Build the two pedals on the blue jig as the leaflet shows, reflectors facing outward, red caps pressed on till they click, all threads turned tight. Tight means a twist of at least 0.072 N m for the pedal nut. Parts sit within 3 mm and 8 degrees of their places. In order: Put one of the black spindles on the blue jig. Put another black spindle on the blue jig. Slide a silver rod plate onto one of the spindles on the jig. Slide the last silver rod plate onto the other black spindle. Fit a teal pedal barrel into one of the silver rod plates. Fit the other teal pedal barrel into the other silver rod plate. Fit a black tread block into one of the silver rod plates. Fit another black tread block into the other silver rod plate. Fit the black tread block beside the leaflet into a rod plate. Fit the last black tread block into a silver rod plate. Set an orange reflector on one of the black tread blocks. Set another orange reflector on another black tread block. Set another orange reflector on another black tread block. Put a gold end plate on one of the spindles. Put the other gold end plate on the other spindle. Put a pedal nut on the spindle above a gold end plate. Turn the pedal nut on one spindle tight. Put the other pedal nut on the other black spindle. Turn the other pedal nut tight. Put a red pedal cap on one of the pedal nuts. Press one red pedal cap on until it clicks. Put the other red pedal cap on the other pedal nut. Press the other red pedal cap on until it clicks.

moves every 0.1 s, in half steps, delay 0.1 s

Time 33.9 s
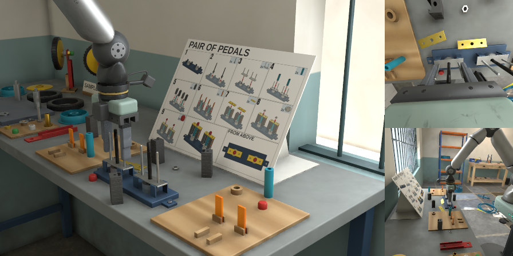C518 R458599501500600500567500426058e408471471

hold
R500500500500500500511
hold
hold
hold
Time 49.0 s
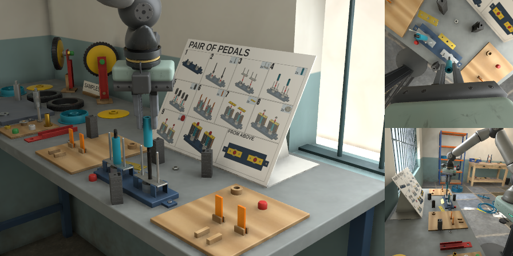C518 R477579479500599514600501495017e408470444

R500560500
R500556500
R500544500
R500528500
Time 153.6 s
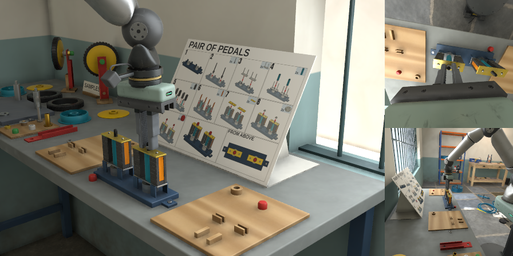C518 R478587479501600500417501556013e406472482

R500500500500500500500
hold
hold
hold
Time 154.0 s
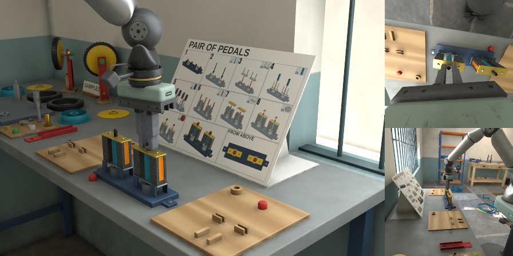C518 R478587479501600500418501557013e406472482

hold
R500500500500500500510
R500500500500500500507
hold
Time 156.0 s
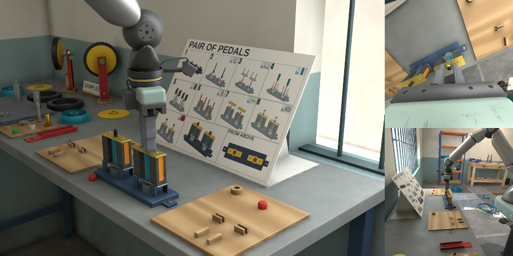C518 R478587479500600500555500417020e411471457

R500500500500388500500
R500500500500388500500
R500500500500388500500e509510459
R500500500500388500500
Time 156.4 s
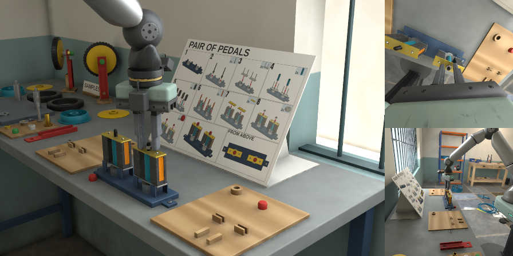C518 R478587479500600500599500489020e413473449

R501500498500388500500
R499502502500386500500
R500500500500388500500
R500500500500388500500
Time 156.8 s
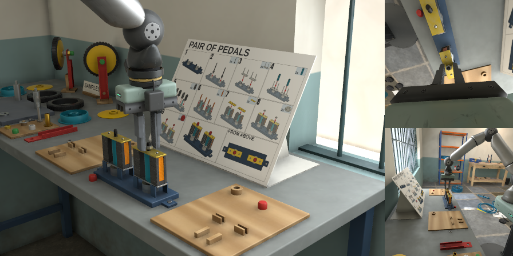C518 R478587479500600500572500569020e415476441

R500500500500388500500
R500500500500410500500e509518465
R500500500501454498500
hold
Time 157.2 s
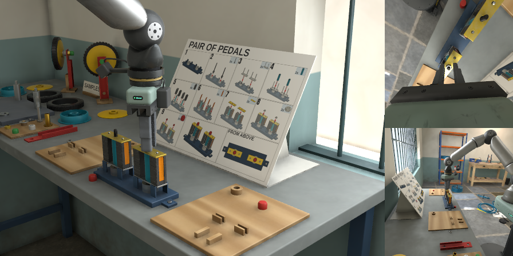C518 R478587479500600500508500600020e416479434

hold
hold
R500500500500502500488
hold
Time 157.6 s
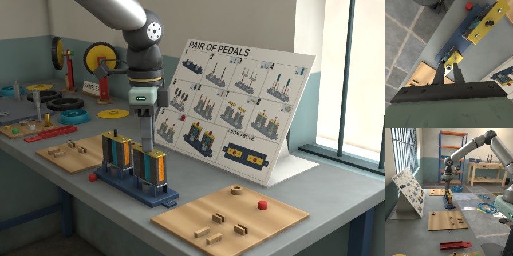C518 R478587479501600500507500600013e416479434

hold
hold
R500500500499522502494
R500500500499566502500
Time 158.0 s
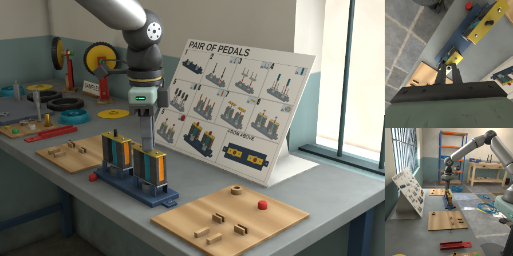C518 R478587479500600500514500599013e416479435

R500500500500600500500
R500500500500612500500
R500500500500612500500
R499500502500612500500
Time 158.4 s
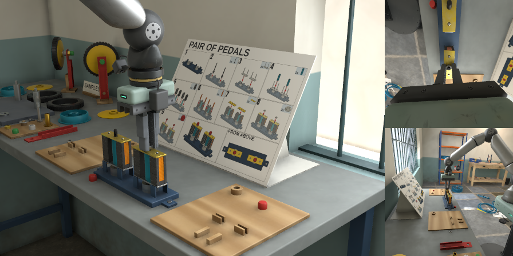C518 R478587479500600500582500558013e414475443

R499500502500612500500
R500500500500614500500
R500502500500612500500e495494530
R500502500500612500500
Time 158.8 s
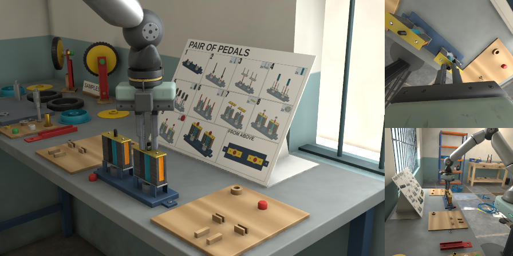C518 R478587479500600500597500475013e412472451

R500502500500614500500
R500502500500612500500
R500502500500612500500
R500502500500612500500
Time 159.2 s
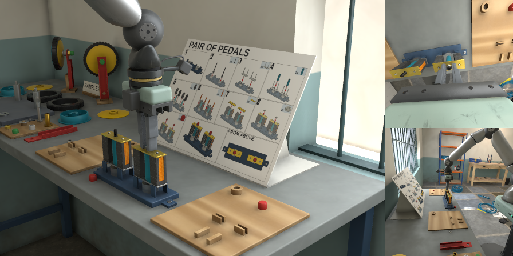C518 R478587479500600500542500409013e411471459

R500502500500612500500
R500502500500614500500
R499502502500612500500
R500502500500612500500
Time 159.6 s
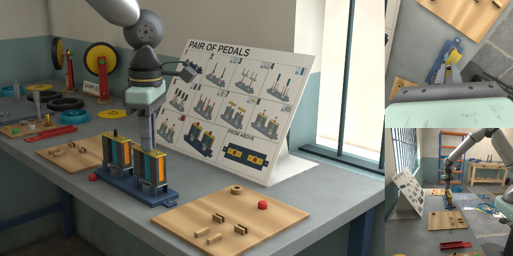C518 R478587479500600499458499409013e409471468

R500502500500612500500
R500502500500612500500e495502528
R500502500500612500500
R500502500501614498500
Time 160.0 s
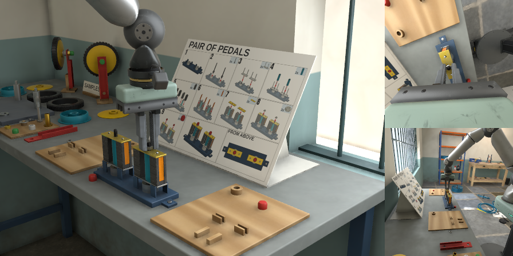C518 R478587479499600500404499474013e408472474

R499502502500614500500
R500502500500612500500
R500502500500590500500
R500502500500546500500
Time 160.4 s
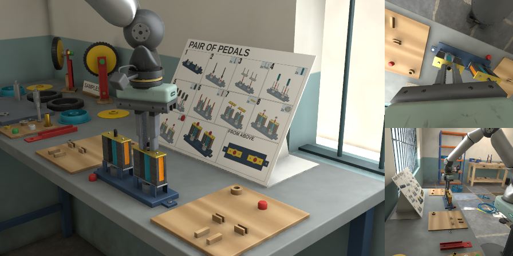C518 R478587479500600500414500552013e406473482

hold
R500502500
hold
R500502500500498500510
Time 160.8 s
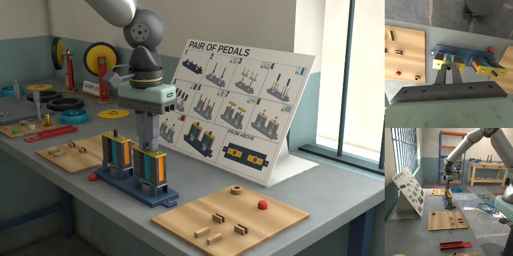C518 R478587479500600500417500556013e406473483

R500502500500498500507
hold
hold
R500500500500498500500
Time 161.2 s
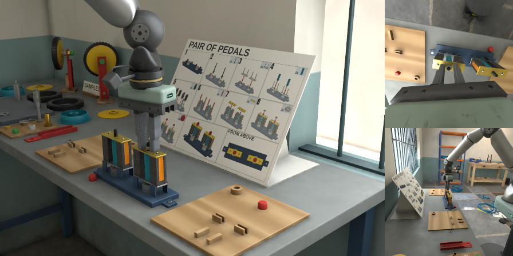C518 R478588479500600500417500556020e407473483

R500500500500462500500
R500500500500414500500
R500498500500392500500
R500498500500388500500
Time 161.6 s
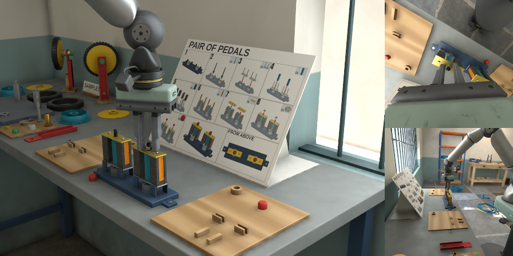C518 R478588479500600500400500505020e407472478

R500500500500388500500
R500500500500388500500e507494458
R500500500500386500500
R501498498500388500500
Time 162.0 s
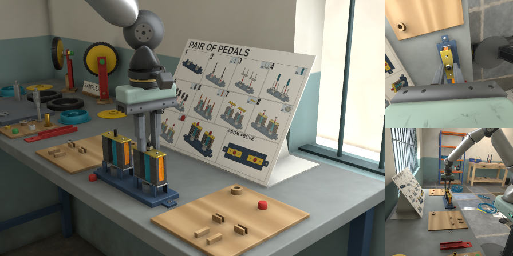C518 R478588479500600499432500426020e409471469

R500500500500388500500
R500500500500388500500
R500500500500388500500
R500500500499386502500
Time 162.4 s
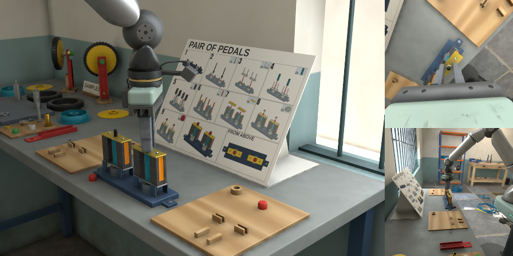C518 R478588479500600500513500401020e410471462

R500500500499388502500
R500500500502388501500
R500500500502388501500
R500500500500388500500e508508461
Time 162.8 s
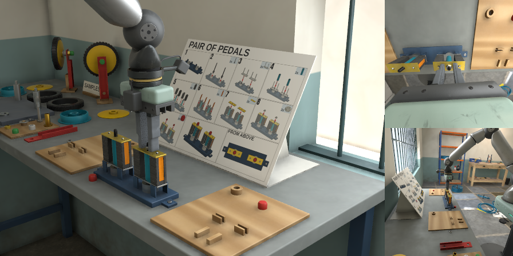C518 R478587479500600500584500446020e412472454

R500500500500388500500
R500500500500388500500
R500500500500388500500
R500500500500388500500
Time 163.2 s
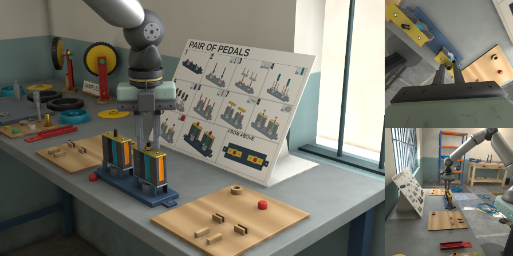C518 R478587479500600500596500529020e414474446

R500500500500386500500
R500500500500386500500
R500500500500388500500e510520455
R500500500500392500500
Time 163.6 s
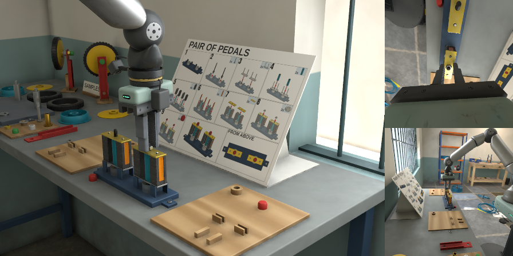C518 R478587479500600499539501592020e416478437

R500500500500426500500
R500500500500472500500
hold
hold
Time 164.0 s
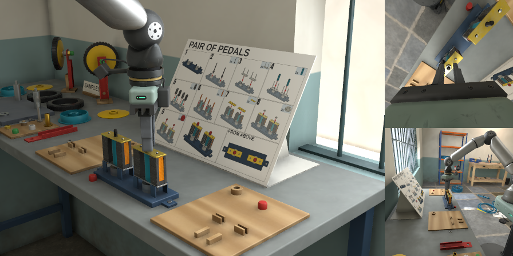C518 R478587479500600499506501600020e417479434

R500500500500502500488
hold
hold
hold
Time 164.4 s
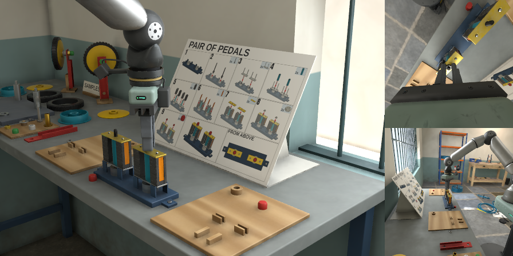C518 R478587479500600499507501600013e417479434

R500500500500502500500
R500500500502538501494
R500500500502584501500
R499500502500608500500
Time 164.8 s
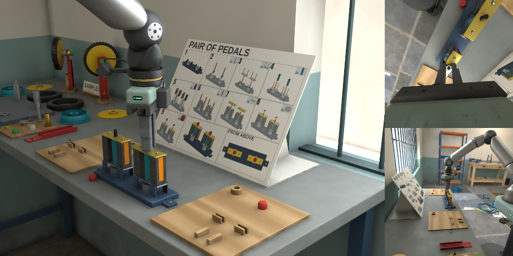C518 R478587479500600500538500592013e416478437

R499500502500612500500
R500500500500614500500
R500500500500612500500
R500500500500612500500
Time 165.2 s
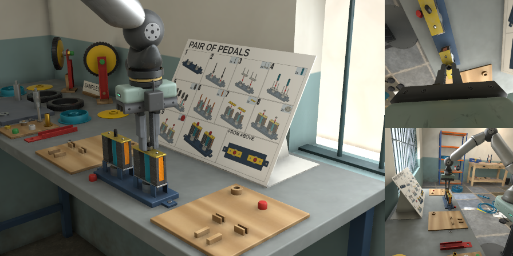C518 R478587479500600500595500530013e413474446

R500500500500612500500
R500500500500612500500
R500502500499614502500
R500502500499612502500e497496530
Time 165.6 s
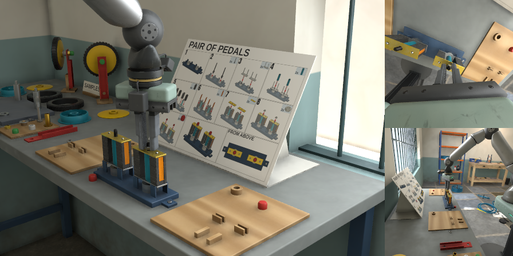C518 R478587479500600500584500446013e412472454

R500502500500612500500
R500502500500612500500
R499502502500612500500
R500502500500614500500
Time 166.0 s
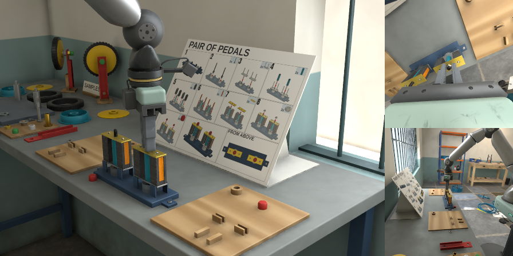C518 R478587479500600500513500401013e410471462

R500502500500612500500
R500502500500612500500
R500502500500612500500
R499502502500612500500
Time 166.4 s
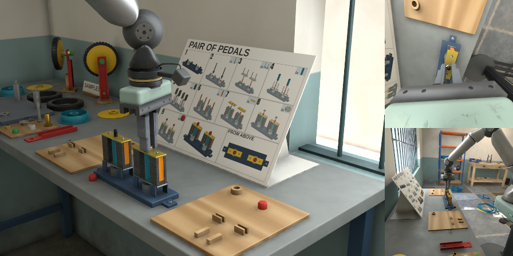C518 R478587479500600500433500426013e409471470

R499502502500612500500e495504528
R500502500502612501500
R500502500502612501500
R500502500500614500500
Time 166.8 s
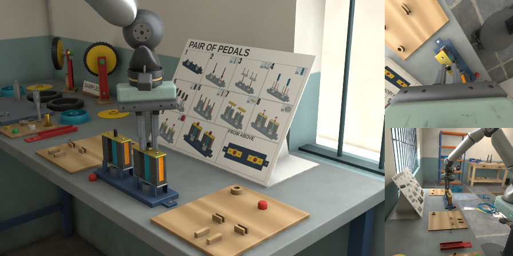C518 R478587479500600500400500504013e407472477

R500502500500610500500
R500502500500572500500
R500502500499526502500
hold
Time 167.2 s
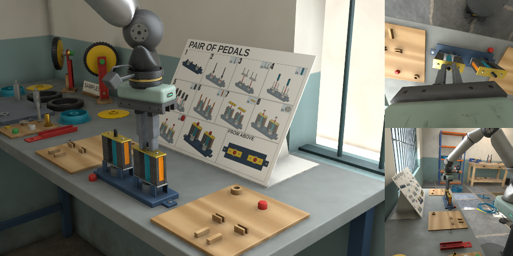C518 R478587479500600500417500556013e406473482

R500502500500500500500
hold
hold
R500502500500500500510
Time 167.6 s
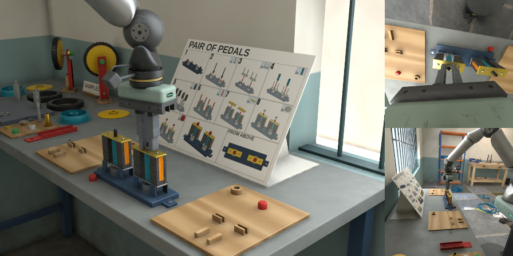C518 R478587479500600500417500556013e406473483

R500502500500500500507
hold
hold
R500500500500486500500
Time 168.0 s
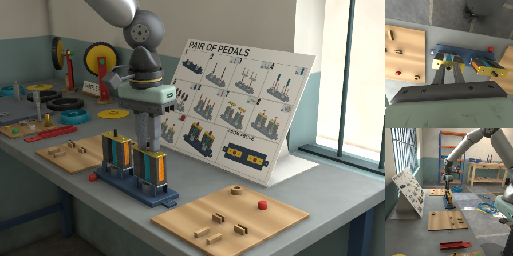C518 R478588479500600500417500556020e407473483

R500500500500442500500
R500500500500402500500
R500498500500390500500
R500498500500388500500
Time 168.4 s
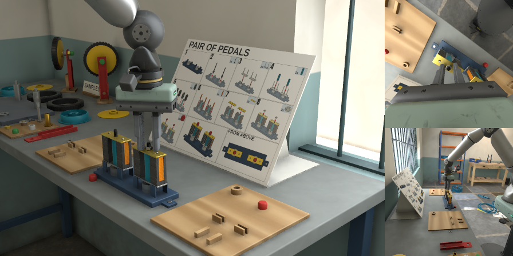C518 R478588479500600500400500496020e407472477

R500500500500388500500
R500500500500388500500
R500500500500388500500
R500500500500386500500e508498456
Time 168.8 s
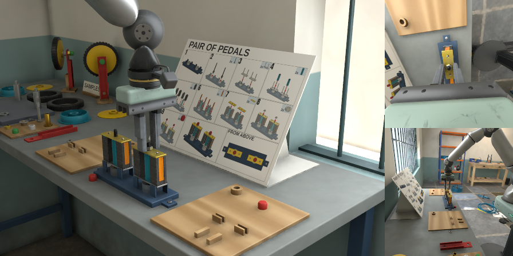C518 R478588479500600500438500421020e409471470

R500500500500386500500
R501498498500388500500
R500498500500388500500
R500500500500388500500
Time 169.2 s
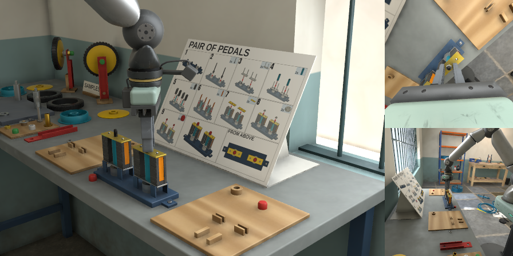C518 R478587479500600500521500402020e410471461

R500500500500388500500
R500500500499388502500
R500500500500388500500
R500502500500388500500
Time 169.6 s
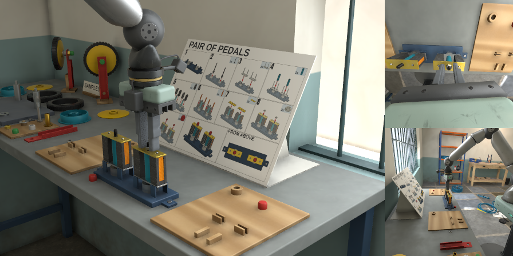C518 R478587479500600500589500454020e412472453

R500500500500388500500
R500500500500388500500
R500500500500388500500e510514457
R500500500500388500500
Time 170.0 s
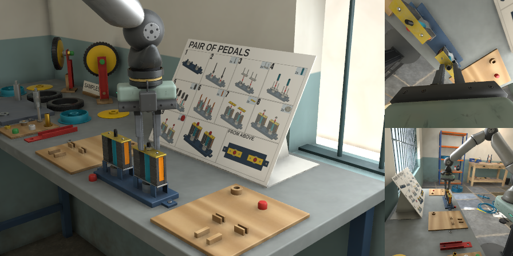C518 R478587479500600500593500538020e414474445

R501500498500388500500
R498500499500388500500
R500500500500388500500
R500500500500402500500
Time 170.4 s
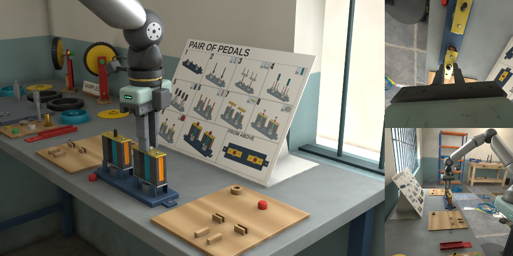C518 R478587479500600500531500595020e416478437

R502500501500444500500
hold
hold
R500500500500502500488
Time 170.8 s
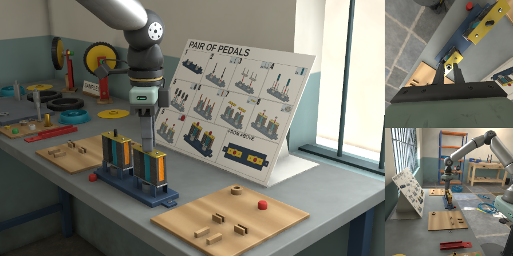C518 R478587479500600500506500600020e417479434

hold
hold
hold
hold
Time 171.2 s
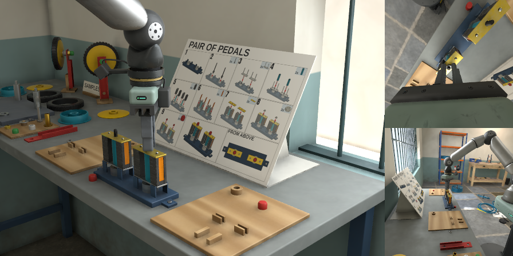C518 R478587479500600500507500600013e417479434

R500500500502534501494
R498500499502582501500
R497500501500606500500
R499500502498612499500
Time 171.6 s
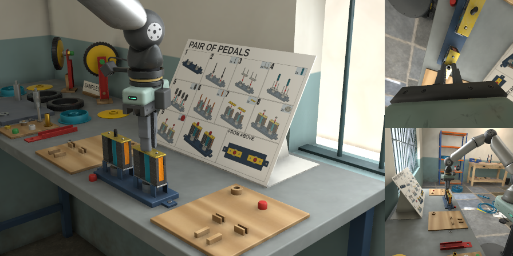C518 R478587479500600500556500583013e415476439

R500500500500612500500
R500500500500612500500e492488531
R500500500500612500500
R500500500500612500500
